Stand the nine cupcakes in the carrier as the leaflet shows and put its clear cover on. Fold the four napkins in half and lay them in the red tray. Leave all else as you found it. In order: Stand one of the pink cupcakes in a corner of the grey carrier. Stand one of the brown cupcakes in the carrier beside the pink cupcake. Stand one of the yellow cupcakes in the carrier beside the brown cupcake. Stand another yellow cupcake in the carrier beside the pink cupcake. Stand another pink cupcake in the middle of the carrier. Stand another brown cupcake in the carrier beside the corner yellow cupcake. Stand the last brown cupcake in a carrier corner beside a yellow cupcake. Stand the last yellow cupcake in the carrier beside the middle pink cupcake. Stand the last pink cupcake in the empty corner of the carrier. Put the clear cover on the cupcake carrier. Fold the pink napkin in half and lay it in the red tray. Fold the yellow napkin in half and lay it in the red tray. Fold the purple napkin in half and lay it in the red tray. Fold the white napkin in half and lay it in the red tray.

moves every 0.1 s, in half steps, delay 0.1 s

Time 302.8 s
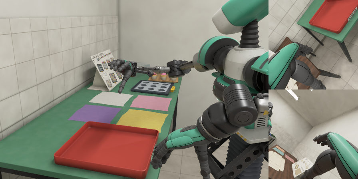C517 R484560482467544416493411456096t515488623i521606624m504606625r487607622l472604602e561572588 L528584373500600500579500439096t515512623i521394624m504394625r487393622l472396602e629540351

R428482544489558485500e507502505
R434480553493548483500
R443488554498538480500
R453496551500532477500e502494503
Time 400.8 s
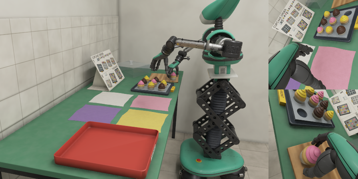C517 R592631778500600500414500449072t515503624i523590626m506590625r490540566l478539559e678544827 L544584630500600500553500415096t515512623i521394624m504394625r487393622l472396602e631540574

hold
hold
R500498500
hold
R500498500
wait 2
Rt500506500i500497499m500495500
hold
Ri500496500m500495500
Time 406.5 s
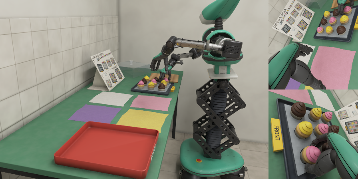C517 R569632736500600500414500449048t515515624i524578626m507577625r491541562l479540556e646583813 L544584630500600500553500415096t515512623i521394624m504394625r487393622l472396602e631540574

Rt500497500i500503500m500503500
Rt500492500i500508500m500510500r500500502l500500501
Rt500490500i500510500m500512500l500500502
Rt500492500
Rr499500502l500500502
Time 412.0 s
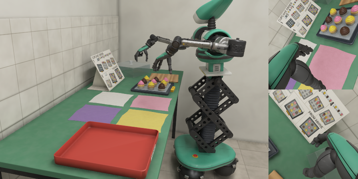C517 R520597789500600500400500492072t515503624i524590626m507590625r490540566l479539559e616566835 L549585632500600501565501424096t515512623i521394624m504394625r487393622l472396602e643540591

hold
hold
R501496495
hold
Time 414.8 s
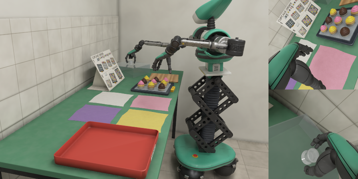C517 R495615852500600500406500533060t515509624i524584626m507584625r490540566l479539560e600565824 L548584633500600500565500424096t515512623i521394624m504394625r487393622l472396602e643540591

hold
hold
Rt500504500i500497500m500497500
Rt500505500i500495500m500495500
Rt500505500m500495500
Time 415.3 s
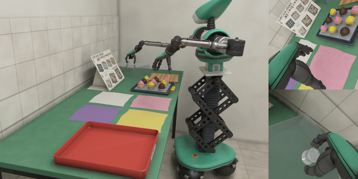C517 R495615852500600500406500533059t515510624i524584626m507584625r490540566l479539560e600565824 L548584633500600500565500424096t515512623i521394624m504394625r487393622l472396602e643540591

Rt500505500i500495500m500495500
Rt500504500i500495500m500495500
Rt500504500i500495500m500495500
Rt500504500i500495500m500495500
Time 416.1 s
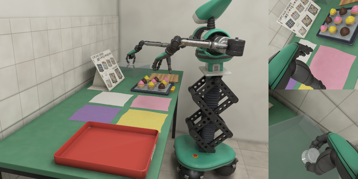C517 R495615852500600500406500533035t515521624i524570626m506570625r490540566l479539560e600565824 L548584633500600500565500424096t515512623i521394624m504394625r487393622l472396602e643540591

Rt500504500i500494500m500495500
Rt500504500i500494500m500495500
Rt500499500i500494500m500495500
Ri500494500m500495500
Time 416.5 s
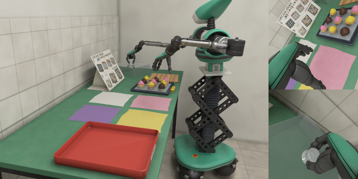C517 R495615852500600500406500533025t515523624i524563626m506564625r490540566l479539560e600565824 L548584633500600500565500424096t515512623i521394624m504394625r487393622l472396602e643540591

Ri500499500m500495500
Ri499500499m500495500
Rm500494500
Rt500507499i499494498m500498498
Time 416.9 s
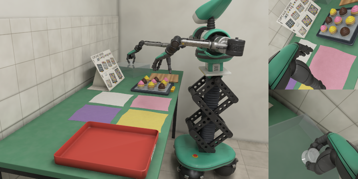C517 R495615852500600500406500533025t515521624i524562626m506560626r490540566l479539560e600565824 L548584633500600500565500424096t515512623i521394624m504394625r487393622l472396602e643540591

Rt501514498i499490498m499495497r500500497l500500498
Rt502521495i498487497m499491495l501500497
Rt502518496i498489497m499492496r500500497
Rt501514497i498490497m500494497r500500497l501501497
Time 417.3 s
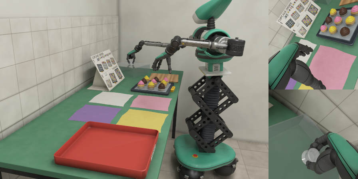C517 R495615852500600500406500533021t515524624i524561626m506559625r490540564l479539558e600565824 L548584633500600500565500424096t515512623i521394624m504394625r487393622l472396602e643540591

Rr500500497
Rl500500498
Rr500500497l500500498
hold
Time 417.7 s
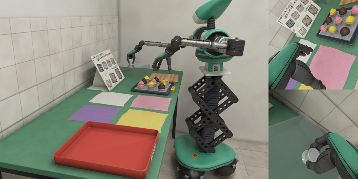C517 R495615852499600500406499533021t515524624i524561626m506559625r490540560l479540555e600565824 L548584633500600500565500424096t515512623i521394624m504394625r487393622l472396602e643540591

hold
R500492500r500501498l500501498
R500484500
R500472500
R502464499t502516496i498489496r500501498l500501498e501484509
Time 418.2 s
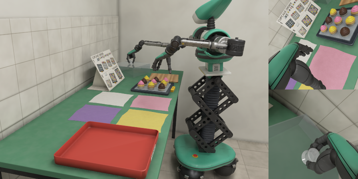C517 R495614852500600500406500533021t515524624i524561626m506559625r490541558l478541552e600565824 L548584634500600500565500424096t515512623i521394624m504394625r487393622l472396602e643540591

R502456499t502518496i498488496m500493497e502480511
R502450499t502520495i498487496m500492497r500501499
R502442499i498487495r499502499
R500436500t502519495i497486495
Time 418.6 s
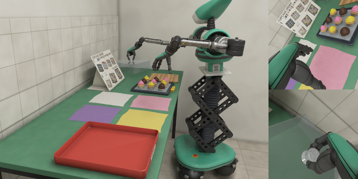C517 R495606852500600500406500533020t515524624i525561626m507559625r490542556l478542551e601562826 L548584633500600500565500424096t515512623i521394624m504394625r487393622l472396602e643540591

R505432497m499492496
R514432492
R532440488
R553454483500496500500
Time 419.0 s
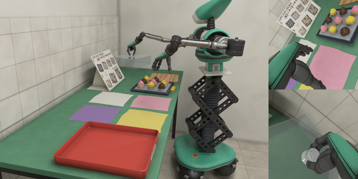C517 R496593851500600500406500533020t515524624i524560626m506559625r490543556l478542551e602558828 L548584633500600500565500424096t515512623i521394624m504394625r487393622l472396602e643540591

R568472477499494498500
R574486473499494498500
R578492471499494498500
R578494471500494500500e584486544
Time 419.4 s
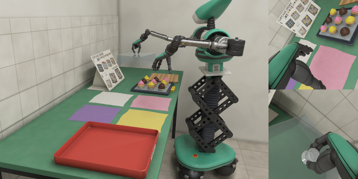C517 R512588846500600500404500530020t515524624i524560626m506559625r490543556l478542551e618559839 L548584634500600501565500424096t515512623i521394624m504394625r487393622l472396602e643540591

R577496469500494500500e581476539
R575498466497494499500
R574496459497494499500
R570496452499492498500t503519495m500493497
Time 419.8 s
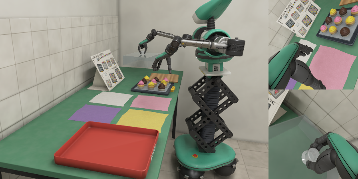C517 R525588840499600500404499526020t515524624i524560626m506559625r490543556l478542551e630556844 L548584633500600501565500424096t515512623i521394624m504394625r487393622l472396602e643540591

R565496448499492498500
R559498442499490498500
R555498440499490498500
R550498436499490498500
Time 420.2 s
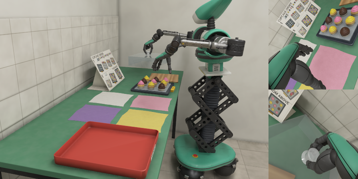C517 R537588830500600501402499521020t515524624i524561626m507559625r490543556l478542551e643548847 L548584633500600500565500424096t515512623i521394624m504394625r487393622l472396602e643540591

R546498436497492499500
R543498438497492499500
R538498446499492498500
R532498456500492500500
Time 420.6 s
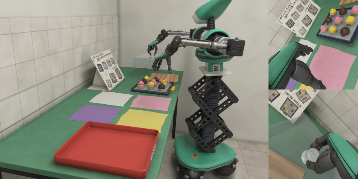C517 R547588816500600500401500514020t515524624i524561626m507559625r490543556l478542551e650541848 L548584633500600500565500424096t515512623i521394624m504394625r487393622l472396602e643540591

R525498464
R519496473500496500500
R512496484
R505496493i497485495m499494498
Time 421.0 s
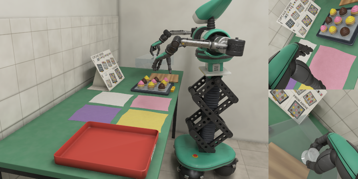C517 R551588811500600500401500511020t515524624i524561626m507559625r490543556l478542551e652539848 L548584633500600500565500424096t515512623i521394624m504394625r487393622l472396602e643540591

hold
hold
hold
hold
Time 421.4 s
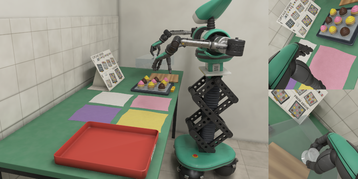C517 R551588810500600500401500511020t515524624i524561626m506559626r490543556l478542551e652539848 L548584633500600500565500424096t515512623i521394624m504394625r487393622l472396602e643540591

R501496490
R501496478
R499498463500498500500
R500498452500496500500
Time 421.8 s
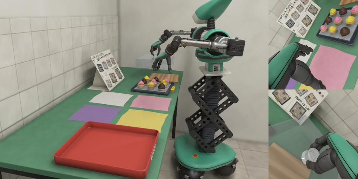C517 R552588808500600500401500511020t515524624i524561626m506559626r490543556l478542551e651540848 L548584633500600500565500424096t515512623i521394624m504394625r487393622l472396602e643540591

R501498439
R501496430500496500500
R501498418500494500500
R500498412
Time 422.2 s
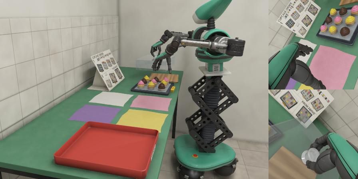C517 R551588795500600500400500508020t515524624i524561626m506559626r490543556l478542551e644547848 L548584633500600500565500424096t515512623i521394624m504394625r487393622l472396602e643540591

R501498407499496498500e425556479
R499496408497494499500t501519495i498484494m500495498e422552469
R498498409500494500500e419550461
R496500410500494500500e417550453
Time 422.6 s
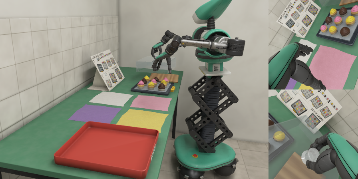C517 R551588775500600500400500504020t515524624i525560626m506559626r490543556l478542551e625561841 L548584633500600500565500424096t515512623i521394624m504394625r487393622l472396602e643540591

R491498410e416538447
R490498411e420534442
R486496413498498501500
R486498413
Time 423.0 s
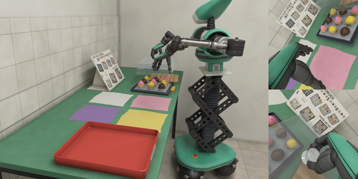C517 R549588759500600500400500502020t513525624i525560626m506559626r490543556l478542551e613567833 L548584633500600500565500424096t515512623i521394624m504394625r487393622l472396602e643540591

R486498416500496500500t504519495
R483498415
R481496416
R482498418498498501500
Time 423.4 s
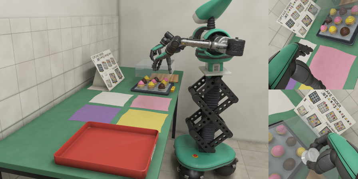C517 R546588742500600500400500500020t514524624i525560626m506559626r490543556l478542551e599571819 L548584633500600500565500424096t515512623i521394624m504394625r487393622l472396602e643539591

R483496420
R483500424500498500500e460496435
R487514438500498500500t504519495i496484493e473500451
R490532459e491508473
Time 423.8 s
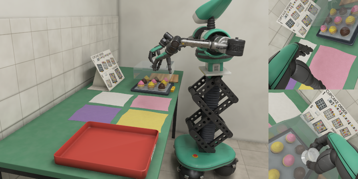C517 R543589726500600500400500499020t514524624i525560626m506559626r490543556l478542551e590572805 L548584633500600500565500424096t515512623i521394624m504394625r487393622l472396602e643540591

R496544481e505516493
R500546496
R503546501
R501542502
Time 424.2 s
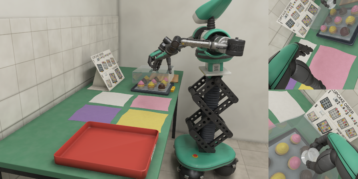C517 R542599722500600500400500499020t515524624i525560626m506559626r490543556l478542551e590575802 L548584633500600500565500424096t515512623i521394624m504394625r487393622l472396602e643540591

R500536500
R501526502
R501512502
hold
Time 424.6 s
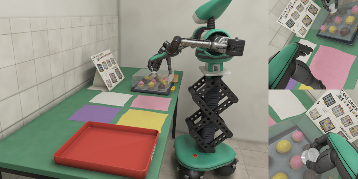C517 R542605722500600500400500499020t515524624i525560626m506559626r490543556l478542551e592577803 L548584633500600501565500424096t515512623i521394624m504394625r487393622l472396602e643540591

R502498499
hold
hold
R502500499501500502500
R503504498502500503500
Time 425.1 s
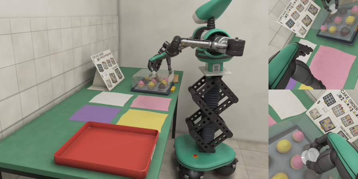C517 R542605722500600500400500499020t515524624i525560626m506559626r490543556l478542551e592578803 L548584633500600501565500424096t515512623i521394624m504394625r487393622l472396602e643540591

R503506498501502506500
R504506500501502506500
R504508500
R503512501502500503500
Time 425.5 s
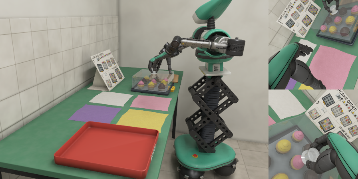C517 R542607722496600501400496499020t515524624i525560626m506559626r490543556l478542551e592579803 L548584633500600501565500424096t515512623i521394624m504394625r487393622l472396602e643540591

R500516500
R500518500
R500518500
R503516501
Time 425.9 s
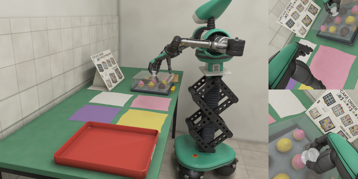C517 R542611722495600502400495499020t515524624i525560626m506559626r490543556l478542551e593580803 L548584633500600500565500424096t515512623i521394624m504394625r487393622l472396602e643540591

hold
R500500500
hold
hold
hold
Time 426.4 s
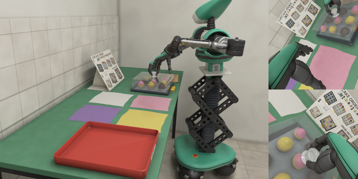C517 R542613722495600502400495499020t515524624i525560626m506559626r490543556l478542551e594581803 L548584633500600500565500424096t515512623i521394624m504394625r487393622l472396602e643540591

hold
R502500499
R502502499
hold
R501502502
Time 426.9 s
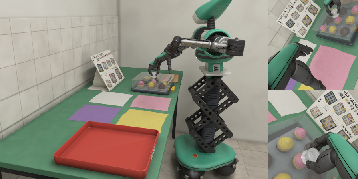C517 R542613722495600502400495499020t515524624i525560626m506559626r490543556l478542551e594581803 L548584633500600500565500424096t515512623i521394624m504394625r487393622l472396602e643540591

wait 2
R500502500t503515497i497488496m500496499
Rt501505499i499496499m500499500
Rt500499500i500501500m500501500
Rt500499500i500501500m500501500
Rt500498500i500502500m500502500
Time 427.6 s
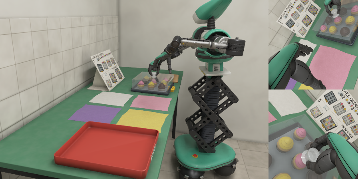C517 R542613722495600502400495499023t515523624i525562626m506560626r490543556l478542551e594581803 L548584633500600500565500424096t515512623i521394624m504394625r487393622l472396602e643540591

Rt500498500i500502500m500503500
Rt500495500i500507500m500508500r500499501l500499501
Rt500490500i499514499m500515499r500499502
Rt500486500i499518499m500519499r500498506l501498505
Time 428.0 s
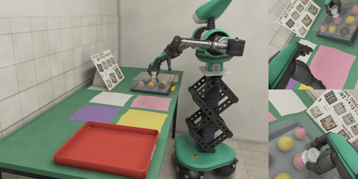C517 R542614722495600502400495499031t515520624i525566626m506565626r490542556l478541551e594581803 L548584633500600500565500424096t515512623i521394624m504394625r487393622l472396602e643540591

Rt500487500i499516499m500517499r500499504l501499504
Rt500493500r501498504l501499506
Rt500499500i500504500r500499505
Rt500503500l501499504
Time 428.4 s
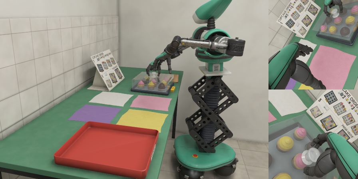C517 R542614722495600502400495499062t515506624i524584625m506584625r490540561l478540556e594581803 L548584633500600501565500424096t515512623i521394624m504394625r487393622l472396602e643540591

Rr500501503l500500502
Rr500500502l500500501
Rr500500501
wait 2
R500484500 L499502510t500495501i500505501m500506500r500506500l500504502
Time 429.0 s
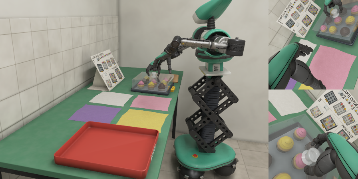C517 R542614722495600502400495499060t515509624i524584625m506585625r490540566l478539559e594581803 L548584633500600500565500424096t515512623i521394624m504394625r487393622l472396602e643540591

R501470502e488484500 L497504523t500489501i500511501m500511500r500511500l500508504
R501454502 L494506538t500489501i500512501m500512500r500512500l500508504
R501448506 L492510549t500487500i500512500m500512500r500512500
R499450519499500498500 L490512562500492500500t500488500i500511500m500512500r500512500l501506503
